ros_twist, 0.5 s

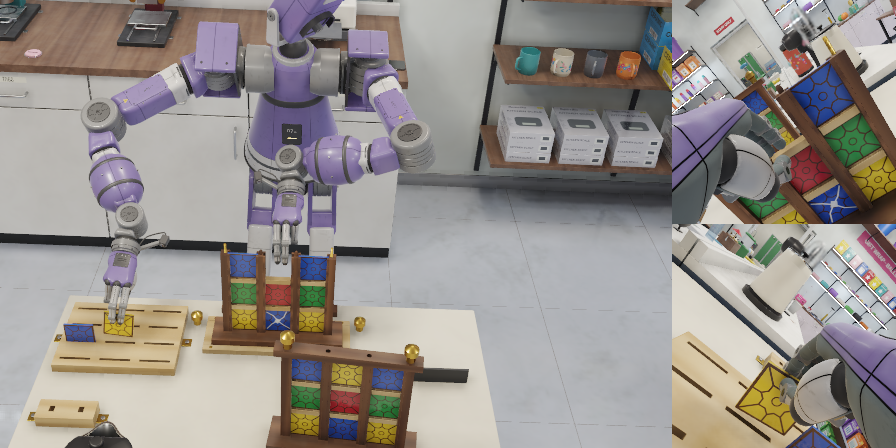R 585 -356 84, 43 -11 -90, 90 5 43, 0, tips 20 65 112, 21 76 126, 4 76 126, -10 38 59. L 479 -1 193, 41 0 -91, -91 0 -41, 20, tips 21 -63 113, 21 -97 125, 4 -97 125, -10 -38 59. Base. Camera 2001 85 1367, -81 2 -58, -1 100 5

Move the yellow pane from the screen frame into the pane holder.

right_twist: {linear: {x: 0.012, y: 0.003, z: -0.024}, angular: {x: 0.02, y: 0.00, z: 0.00}}
right_gripper: {position: 0.000}
right_thumb: {thumb_x: 0.000, thumb_y: 0.000, thumb_z: 0.000}
right_index: {index_x: 0.000, index_y: 0.000, index_z: 0.000}
right_middle: {middle_x: 0.000, middle_y: 0.000, middle_z: 0.000}
right_ring: {ring_x: 0.000, ring_y: 0.000, ring_z: 0.000}
left_twist: {linear: {x: 0.090, y: 0.002, z: -0.028}, angular: {x: 0.00, y: 0.00, z: 0.00}}
left_gripper: {position: 0.019}
left_thumb: {thumb_x: 0.000, thumb_y: 0.000, thumb_z: 0.000}
left_index: {index_x: 0.000, index_y: 0.000, index_z: 0.000}
left_middle: {middle_x: 0.000, middle_y: 0.000, middle_z: 0.000}
left_ring: {ring_x: 0.000, ring_y: 0.000, ring_z: 0.000}
cmd_vel: {linear: {x: 0.000, y: 0.000}, angular: {z: 0.000}}
